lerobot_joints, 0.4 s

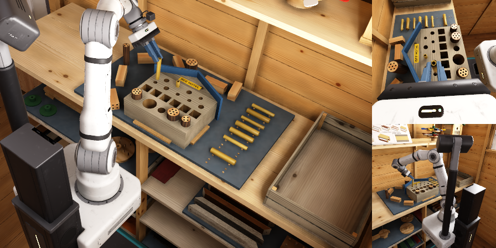R joints -30 15 100 -36 89 127, 487 96 1103, 0 -67 -74, -100 -1 1, 13. Torso joints 441. Base. Camera -523 -658 2049, 60 36 -71, 58 -81 9
{"j1.pos": -29.8, "j2.pos": 14.8, "j3.pos": 99.6, "j4.pos": -35.5, "j5.pos": 89.4, "j6.pos": 127.1, "grip.pos": 12, "t1.pos": 440.9, "forward.pos": 0.0, "left.pos": 0.0, "turn_left.pos": 0.0}

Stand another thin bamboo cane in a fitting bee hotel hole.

{"j1.pos": -32.2, "j2.pos": 17.7, "j3.pos": 98.9, "j4.pos": -37.2, "j5.pos": 91.1, "j6.pos": 130.1, "grip.pos": 0, "t1.pos": 440.9, "forward.pos": -0.2, "left.pos": 0.0, "turn_left.pos": 0.0}
